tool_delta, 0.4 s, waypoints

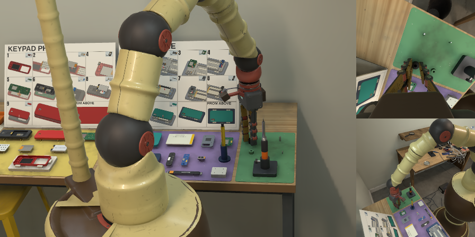R 141 1000 1626, 0 100 0, 26 0 -97, 20. Camera 1021, -5 49 87, 100 10 0

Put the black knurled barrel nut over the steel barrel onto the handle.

R501500452500500500480
